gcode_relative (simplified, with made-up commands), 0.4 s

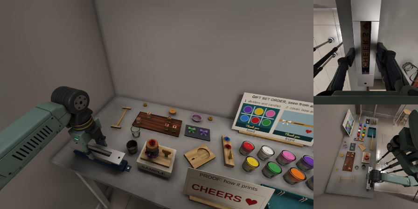R 436 353 76, 0 1 -100, 100 1 0, 47. Base. Camera 237 28 539, 74 26 -62, 33 -94 0

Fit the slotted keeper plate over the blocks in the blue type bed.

G91 G1 X-0.4 Y-0.9 Z-7.2 A-0.2 B0.1 C0.2 S43.0
